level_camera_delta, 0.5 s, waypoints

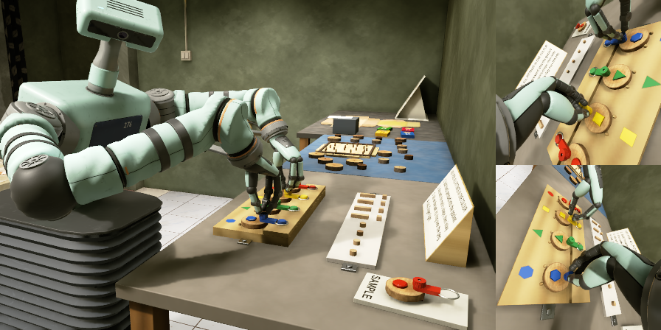R 30 264 766, 0 100 -1, 79 0 62, 4, tips 13 31 104, 20 48 105, 5 48 105. L 90 265 923, 0 100 1, -70 -1 72, 3, tips 13 -31 104, 20 -48 105, 5 -45 103. Base. Camera 1118, 0 23 97, 100 -1 0

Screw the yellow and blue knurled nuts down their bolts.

R499504500501627500501t499500500i500500500m501500501 L503502500499622501504t500500500i500500500m501493504
